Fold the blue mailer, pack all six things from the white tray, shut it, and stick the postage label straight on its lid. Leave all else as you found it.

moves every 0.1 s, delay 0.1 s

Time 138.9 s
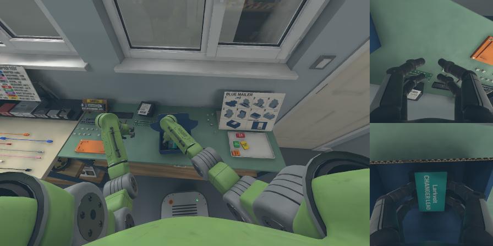C556 R480704348500600500400500494057t518463646i518537647m482537646r482463646e523622286 L408680351495597525403500477026t518521647i518479647m482479647r482521646e442633265

R518463501e512497493
R535467502i500502500
R553479504
R565491505499501500500
R571498506
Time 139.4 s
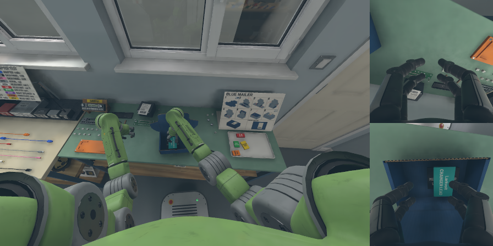C556 R492689349500600501400500493071t518456646i518544647m482544646r482456646e531621281 L408680351495597525403501478026t518521647i518479647m482479647r482521646e442633265

R571499506500502499500
R571500506
R571500506500501499500
R571501506500501499500
R571502507500502499500
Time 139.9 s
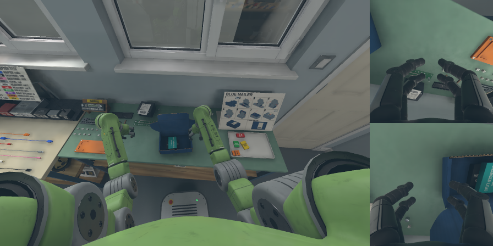C556 R528689352499600500400499496072t518456646i518544647m482544646r482456646e544624276 L408680351495597525403501478026t518521647i518479647m482479647r482521646e442633265

R571504507500502499500
R571504507500502499500
R570504507
R570503507500501499500
R571502507500502499500
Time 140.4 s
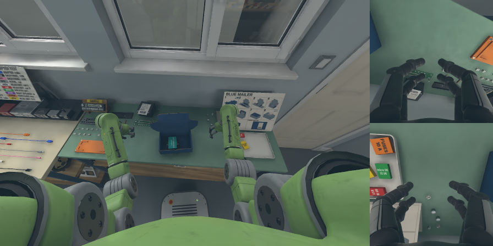C556 R563691355499600500400499499072t518456646i518544647m482544646r482456646e554625279 L408680351495597525403500477026t518521647i518479647m482479647r482521646e441633265

R571503507
R570504507501502499500
R567505507
R556507506
R542509504
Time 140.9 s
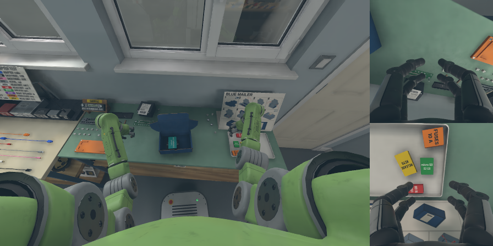C556 R598693359499600500400499501072t518456646i518544647m482544646r482456646e568622289 L408680351495597525403500478026t518521647i518479647m482479647r482521646e441633265

R523506501501501499500
R509501499
hold
R499499499500500499500
hold
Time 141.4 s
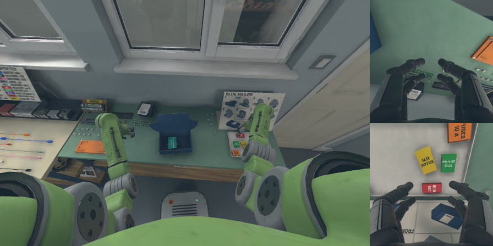C556 R610696360499600500400499502072t518456646i518544647m482544646r482456646e573620293 L408680351494597525403500477026t518521647i518479647m482479647r482521646e441633265

hold
hold
hold
hold
R499499498
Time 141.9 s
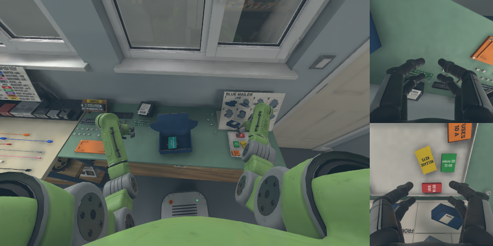C556 R610696360500600500400500502072t518456646i518544647m482544646r482456646e573620293 L408680351494597525403500477026t518521647i518479647m482479647r482521646e441633265

hold
R499500499
hold
hold
R499509499t500501500i500499500m500499500r500501500
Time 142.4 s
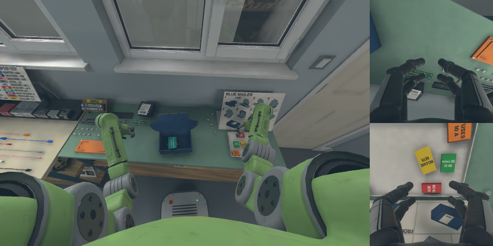C556 R609696360500600500400500502072t518456646i518544647m482544646r482456646e573620293 L408680351494597525403500477026t518521647i518479647m482479647r482521646e441633265

R499520499
R499526499
R500526500
R500524500
R500519499
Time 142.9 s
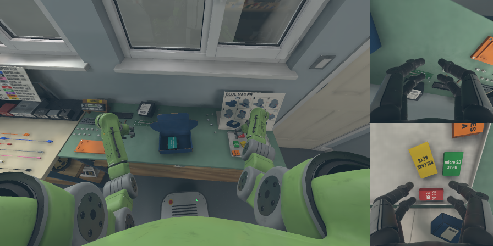C556 R609707361499600499400499502070t518457646i518543647m482543646r482457646e574622295 L408680351494597525403500477026t518521647i518479647m482479647r482521646e441633265

R499510499
hold
hold
hold
Rt500503500i500497500m500497500r500503500
Rt500505500i500495500m500495500r500505500
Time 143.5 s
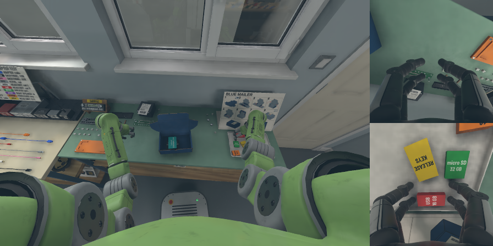C556 R609711361500600500400500502070t518457646i518543647m482543646r482457646e575622297 L408680351494597525403500477026t518521647i518479647m482479647r482521646e441633265

Rt500505500i500495500m500495500
Rt500505500i500495500m500495500r500505500
Rt500504500i500495500m500495500r500505500
Rt500501500i500498500m500498500r500502500
Rt500505499i500491499m500490499r500510499
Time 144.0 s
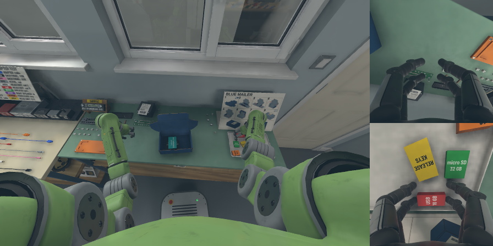C556 R609711361500600500400500502057t518464647i518537647m482537647r482461646e575622296 L408680351494597525403500477026t518521647i518479647m482479647r482521646e441633265

Rt500511498i500483497m500482497r500519497
Rt500515497i500478495m500476495r500525495
Rt500496501i500506501m500498500r500503500
Rt500491502
Ri500514503r500503500
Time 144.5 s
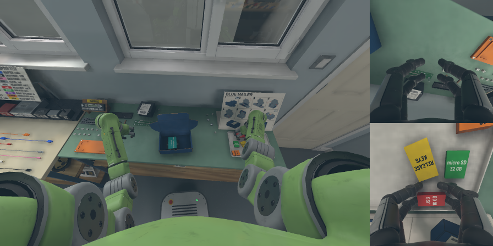C556 R609711361500600500400500502029t518475645i518520644m482536647r482463646e575622296 L408680351494597525403500477026t518521647i518479647m482479647r482521646e441633265

Rm500496500
Rr500505500
Rm500495500
R500499499r500506500
R500496499m500494500
R500489499m500493499r500507500
R500482499
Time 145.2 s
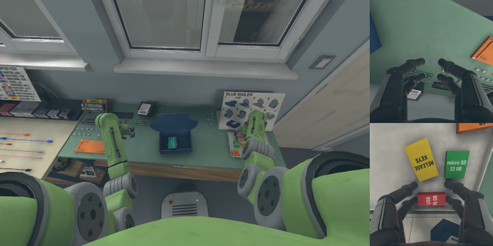C556 R609711361500600500400500502052t518466647i518534647m482537647r482463647e575622296 L408680351494597525403500477026t518521647i518479647m482479647r482521646e441633265

R499475499m500492499r500508499
R499472499e497499496
R499480499m500492499r500509499
R500492499
Rm500491499r500510499
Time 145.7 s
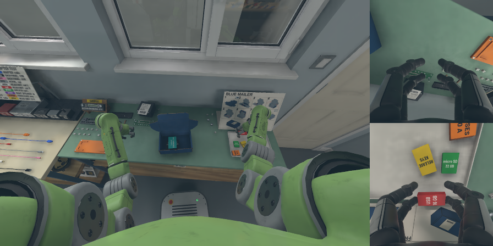C556 R609700361500600500400500502052t518466647i518534647m482537647r482463647e573622294 L408680351494597525403500477026t518521647i518479647m482479647r482521646e441633265

Rm500491498r500510498
Rm500490498
R499499499r500511498
R491492497m500489498
R480483496r500511498
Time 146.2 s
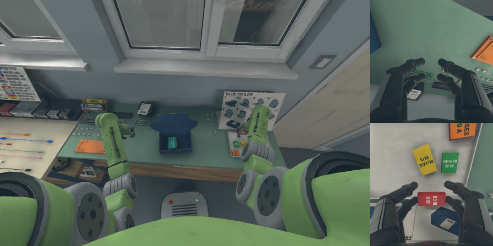C556 R609699361500600500400500502052t518466647i518534647m482537647r482464647e573622294 L408680351494597525403500477026t518521647i518479647m482479647r482521646e441633265

R465481494m500488498
R450484492500499500500r500512498
R439489490
R435493490500498500500m500487498
R435496490r500513498
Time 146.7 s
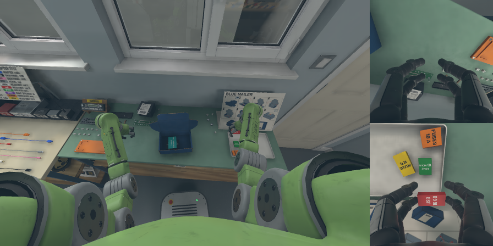C556 R590692358500600501400500501052t518466647i518534647m482537646r482464647e563624285 L408680351494597525403500477026t518521647i518479647m482479647r482521646e441633265

R435497490499498501500
R435497490m500486498
R434497490500498501500r500514497
R434497489m500485498
R434497489500498501500
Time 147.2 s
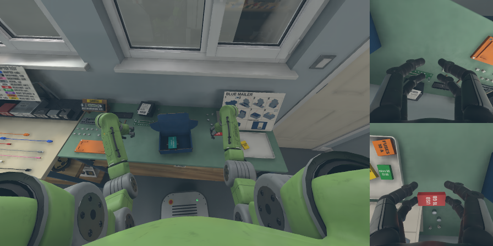C556 R557690354501600501400501498052t518466647i518534647m482536647r482464647e551625276 L408680351494597525403500477026t518521647i518479647m482479647r482521646e441633265

R435498490r500515498
R434500490499499502500m500484498
R434500490499499502500
R435500490r500516497
R434499490500498501500m500484497
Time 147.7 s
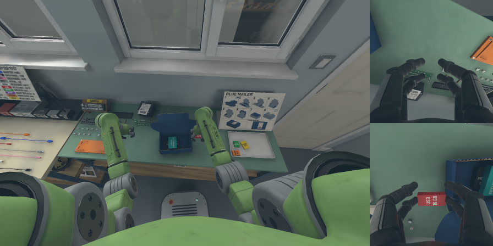C556 R523689349501600500400501496052t518466647i518534647m482536647r482464647e543624274 L408680351494597525403500477026t518521647i518479647m482479647r482521646e442633266

R435500489m500483497
R434500489r500517497
R435500489500499501500e472496513 Le500499501
R448508491m500482497
R466520494500499501500r500518497
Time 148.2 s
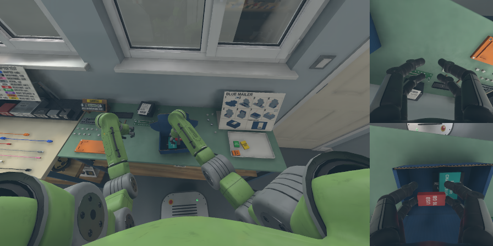C556 R493690345501600500400501494052t518466647i518534647m482536647r482464647e531621279 L408680351494597525403500477026t518521647i518479647m482479647r482521646e442633265

R483525497m500482496
R494522499r500518496
R500514499m500481496r500519496
hold
hold
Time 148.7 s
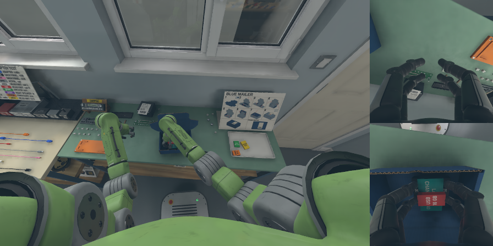C556 R480699343500600500400500493052t518466647i518534647m482536647r482464647e525622282 L408680351495597525403500477026t518521647i518479647m482479647r482521646e442632265

Rr500520496
Rm500481496
Rt500496500i500505500m500485497r500516497
R501500499t500490500i500510500m500491498r500510498
Rt500489500i500511500m500495499r500506499
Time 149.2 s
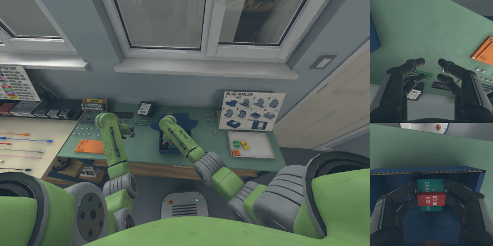C556 R480700343500600500400500493057t518463647i518536647m482536647r482464647e525623282 L408680351495597525403500477026t518521647i518479647m482479647r482521646e442632265

Rm500496499r500504499
R501499499m500498499r500503499
R501498499m500499499r500501499
R501493499m500500499r500500499
R502479499m500502500r500498500
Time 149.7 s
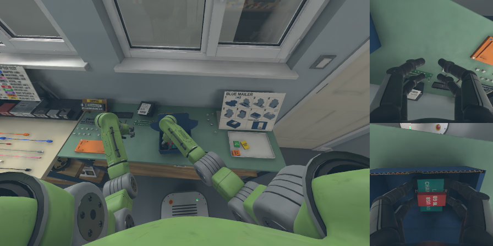C556 R480699343500600500400500493075t518454647i518545647m482538646r482462646e525623282 L408680351495597525403500477026t518521647i518479647m482479647r482521646e442632265

R511470500500502500500m500503500r500497500
R534475501500508500500m500504501r500496501
R556487501500514500500m500506501r500494501
R569495500499518500500r500494501
R572498501499518499500r500496500
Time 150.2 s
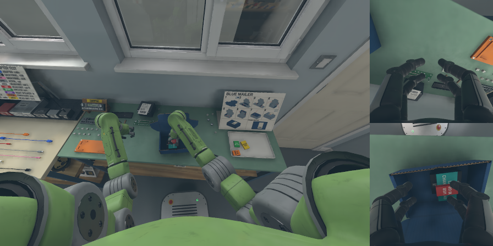C556 R495689344499600501400499506075t518454647i518546647m482544647r482457647e533621277 L408680351495597525403501478026t518521647i518479647m482479647r482521646e442632265

R572500501500518499500m500502500
R571500502500518499500
R571501501500518499500
R571500501500519499500
R572501501500519499500e515505496 Le500499501
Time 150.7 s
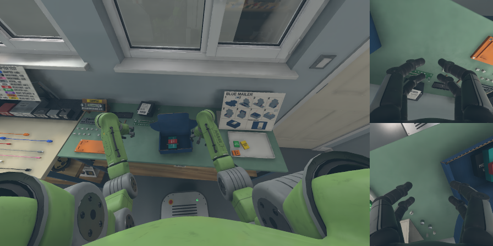C556 R531689344499600500407499538075t518454647i518546647m482546647r482454647e545623269 L408680351495597525403501478026t518521647i518479647m482479647r482521646e442632266

R572501502500520499500
R572502501500521499500
R571502501500521499500
R571503501500522499500
R571504501500522499500
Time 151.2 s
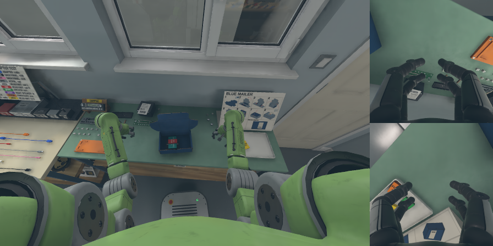C556 R567690345499600500427499568075t518454647i518546647m482546647r482454647e552624269 L408679351495597525403500478026t518521647i518479647m482479647r482521646e441632266

R571503502500522499500
R571503501500522498500
R570503501500522498500
R566505501500521499500
R555507501500517499500
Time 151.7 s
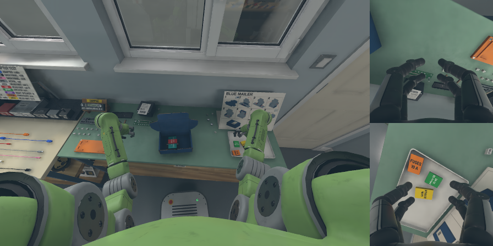C556 R602692346499600500458500591075t518454647i518546647m482546647r482454647e564622278 L408679351495597525403500478026t518521647i518479647m482479647r482521646e441632265

R540508500500512499500
R521505499500507499500
hold
hold
hold
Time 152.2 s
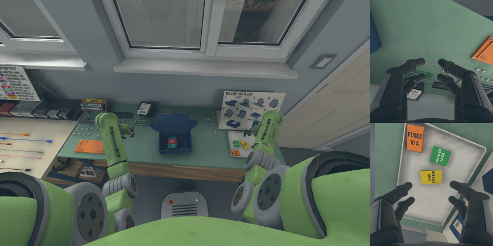C556 R616695346499600500472500596075t518454647i518546647m482546647r482454647e573620284 L408679351494597525403500477026t518521647i518479647m482479647r482521646e441632265

hold
R500510499t500501500i500499500m500499500r500501500
R501521499t500502500i500497500m500497500r500503500
R501527499t500508499i500489499m500489499r500511499
R501526500501499499500t500501500i500498500m500498500r500502500
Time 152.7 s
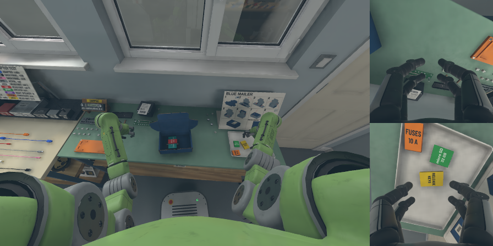C556 R617700346499600499472500596072t518455647i518544647m482544647r482456647e574621284 L408679351494597525403500477026t518521647i518479647m482479647r482521646e441632265

R500524500t500500501
R499519499t500498500
R500510499
hold
R500500499
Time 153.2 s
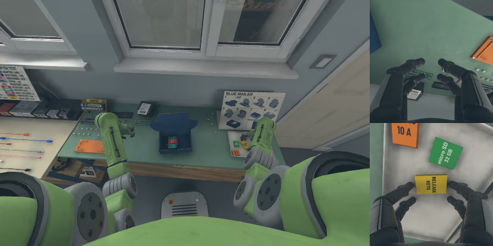C556 R617710346500600500471500596069t518457646i518542647m482543647r482457647e575624286 L408679351494597525403500477026t518521647i518479647m482479647r482521646e441632265

hold
Rt500503500i500497500m500497500r500503500
Rt500505500i500495500m500495500r500505500
Rt500505500
Rt500505500i500495500m500495500r500505500
Rt500501500i500499500m500499500r500501500
Rt500506500i500490499m500491499r500509499
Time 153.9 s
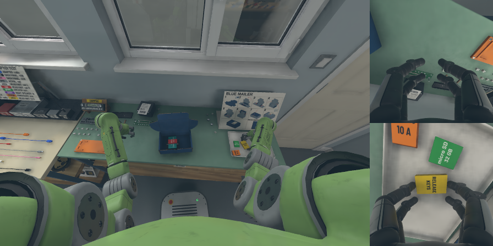C556 R617710347500600500471500596060t518462646i518539647m482538647r482462647e575624286 L408679351494597525403500477026t518521647i518479647m482479647r482521646e441632265

Rt500512498i500481497m500482497r500518497
Rt500517496i500474494m500476494r500524494
Rt500515497i500477495m500485496r500515496
Ri500479496m500495499r500505499
Rt500511499i500484498m500505503r500495503
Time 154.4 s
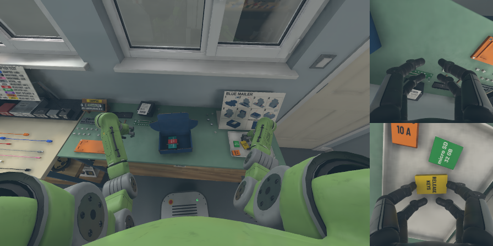C556 R617710346500600500471500596056t518464646i518537646m482516642r482484642e575624286 L408679351494597525403500477026t518521647i518479647m482479647r482521646e441632265

R499498499t500509499i500487498m500509503r500491503
R499496499t500507500i500490499m500510503r500490503
R500489499t500506499i500491499m500508501r500492501
R500482499t500505499i500492499m500506501r500494501
R500475499i500493499m500504500r500495500
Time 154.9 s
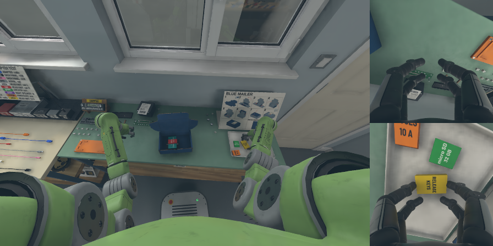C556 R617707346500600500471500596057t518464647i518537647m482527646r482473646e574624285 L408679351494597525403500477026t518521647i518479647m482479647r482521646e441632265

R500472499t500505500i500494500m500504501r500496501
R499480499t500504500
hold
Rt500505499i500493499
hold
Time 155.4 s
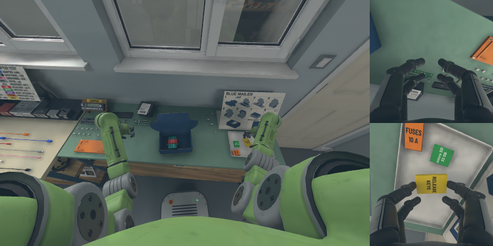C556 R617699346500600500471500596058t518464647i518538647m482531647r482468646e573621284 L408679351494597525403500477026t518521647i518479647m482479647r482521646e441632266

R498498500t500504499i500494499
R488489499500501500500
R473480499500502500500
R454479498500503500500t500506499i500492499m500498499r500502499
R439483498500503501500i500491499m500497499r500503499
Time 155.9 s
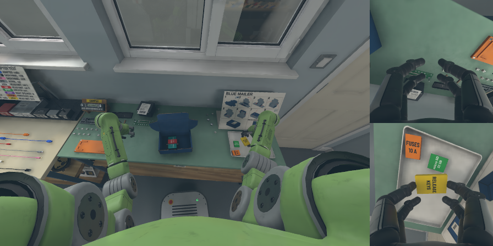C556 R609694346500600500473500596058t518463647i518538647m482531647r482468646e570621281 L408679351494597525403500477026t518521647i518479647m482479647r482521646e441632265

R431488499500504501500e471502482
R429492499499504501500m500499500r500501500e474502484
R429494499499504501500i500492499m500501500 Le499503502
R429494499500504501500t500505499i500493499r500498500
R428494499500504501500t500504500m500502501r500498501
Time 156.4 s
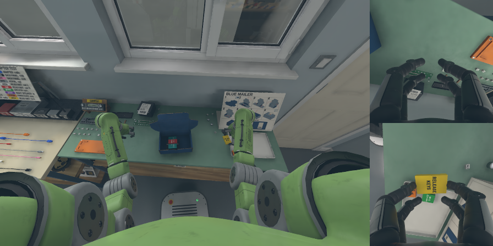C556 R575689347501600500480500598058t518464647i518538647m482529646r482471646e556621273 L408679351494597525403500477026t518521647i518479647m482479647r482521646e442632266

R428493499500504501500i500494500m500502501r500498501
R428493498499504501500i500493499m500501500
R428493498499504501500t500506499i500492499m500499499r500501499
R429493499500504501500
R429495500500504502500t500505499i500493499r500501500
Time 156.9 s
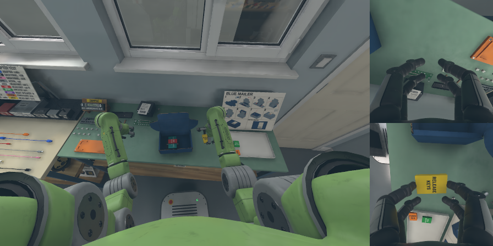C556 R538685347501600500487500599058t518464647i518538647m482530646r482469646e548619270 L408679351494597525403500477026t518521647i518479647m482479647r482521646e442632266

R430500503500504502500
R432509506500503501500
R445524508500503501500
R461537507
R480545504
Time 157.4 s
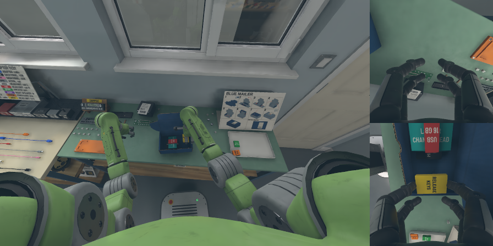C556 R506691350501600499493501600058t518464647i518538647m482530646r482470646e537617279 L408679351494597525403500477026t518521647i518479647m482479647r482521646e442632266

R493546501
R500538499m500501501r500499500
R501526498
R501513499
hold
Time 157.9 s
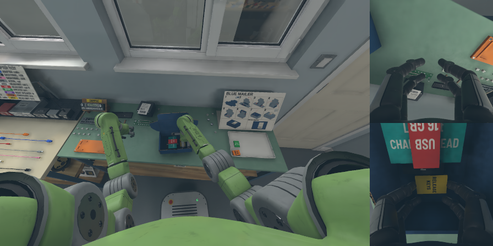C556 R502709351500600499493501600058t518464647i518538647m482531646r482469646e533622284 L408679351495597525403500477026t518521647i518479647m482479647r482521646e442632265

R501500500
R501500499
hold
Rr500501500
Rm500499500
R502500499
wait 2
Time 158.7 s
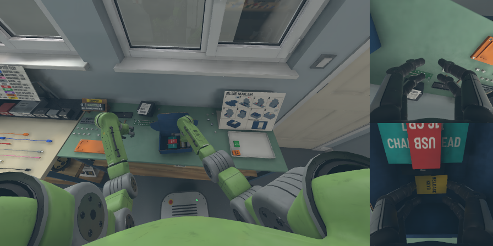C556 R503710351500600500493500600058t518464647i518538647m482531647r482470646e534623284 L408679351495597525403500477026t518521647i518479647m482479647r482521646e442632265

Ri500494500m500501500r500499500
Rt500504500r500498500
Rt500502500i500497500r500499500
R501501499t500501500i500499500m500499500r500501500
Rt500499500i500501500m500501500r500500501
R501500499t500498500i500502500m500502500r500499500
R501499499t500498500i500503500m500503500r500497500
Rt500497500i500504500m500503500r500496500
R500490499t500492500i500510500m500512500r500488500
R500475499i500510500m500513500r500487500
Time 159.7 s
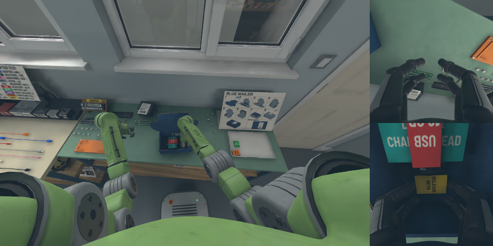C556 R503710351500600500493500600065t518460647i518541647m482534647r482466647e534623284 L408679351495597525403500477026t518521647i518479647m482479647r482521646e442632265

R503458498t500496500i500506500
R508446497i500500499
R523450495500501500500i500498500
R545467491500502500500i500498500
R563487490499503500500
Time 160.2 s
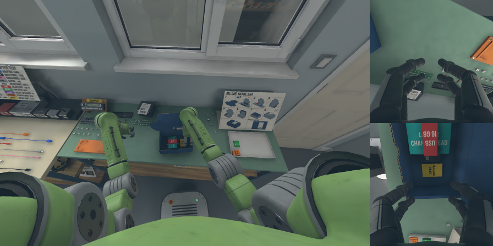C556 R509688349499600501493499600077t518454647i518547646m482546647r482454647e537617279 L408679351495597525403501477026t518521647i518479647m482479647r482521646e442632266

R570498494
R571503498499502499500
R571505500499503499500
R570506501
R570506500500502499500
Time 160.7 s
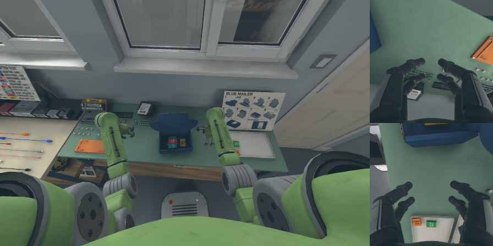C556 R543688347499600500498500600076t518454647i518546647m482546647r482454647e548618271 L408679351495597525403500477026t518521647i518479647m482479647r482521646e441632266

R571505500500503499500
R571505500
R571505500500502498500
R570506500501503498500
R562507500
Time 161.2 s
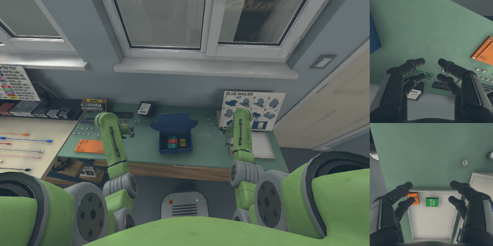C556 R579691348499600500502500600076t518454647i518546647m482546647r482454647e556619274 L408679351495597525403500477026t518521647i518479647m482479647r482521646e441632266

R551508500500502499500
R534507500
R516503499
hold
R500499499
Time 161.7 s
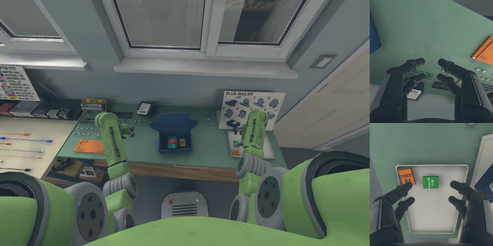C556 R597694348499600499504501600076t518454647i518546647m482546647r482454647e564619279 L408679351494597525403500477026t518521647i518479647m482479647r482521646e441632265

hold
hold
R506510499t500505500i500494500m500495500r500505500
R511520498t500510500i500490500
R513527497t500505500i500495500m500495500r500505500
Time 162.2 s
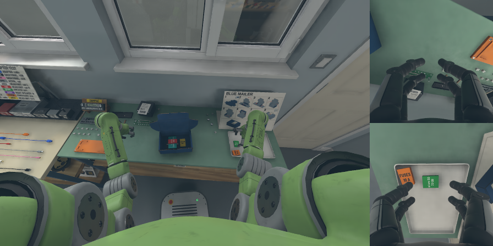C556 R599697348500600500504500600071t518457647i518544647m482544647r482456647e565620280 L408679351495597525403500477026t518521647i518479647m482479647r482521646e441632266

R512527498501501500500t500505500i500495500m500495500r500505500
R507525498i500497500m500495500r500505500
R503521498m500498500r500502500
R500512499t500507499i500489499m500490499r500510499
Rt500502500i500497500m500497500r500503500
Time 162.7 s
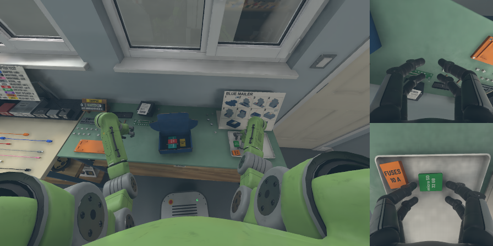C556 R603710347499600500505500600056t518464647i518537647m482538646r482462647e568624282 L408679351494597525403500477026t518521647i518479647m482479647r482521646e441632265

Rt500499500i500501500m500499500r500501500
Ri500505500r500497500
Rt500504500i500498501m500497501r500502501
Ri500495500m500495500r500504500
Rt500505500i500495500m500495500
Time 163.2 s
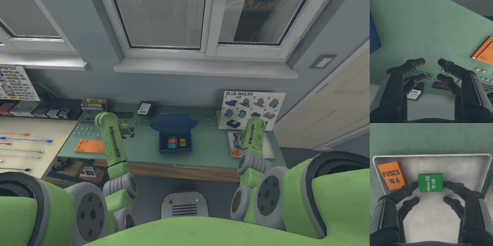C556 R603710347500600500505500600050t518467647i518534647m482533647r482466647e568624282 L408679351494597525403500477026t518521647i518479647m482479647r482521646e441632266

Rt500504500i500495500m500495500r500505500
Rt500503499i500496499m500497499
Rt500509497i500487497m500489497r500511497
Rt500515495i500478493m500481494r500519494
Rt500517495i500475493m500480494r500520494
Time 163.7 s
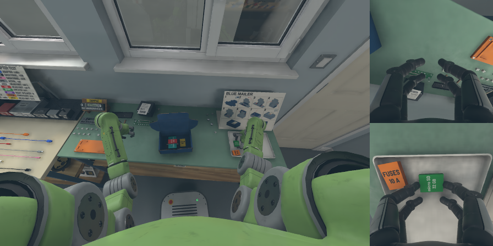C556 R603710347500600500505500600044t518471646i518531646m482526645r482473646e568624282 L408679351494597525403500477026t518521647i518479647m482479647r482521646e441632266

Rt500517496i500475493
Rt500514497i500479495m500498500r500502500
Rt500511498i500484497m500507503r500493503
R500498499t500506499i500491499m500513505r500487505
R500496499t500501500i500498500m500518505r500482505
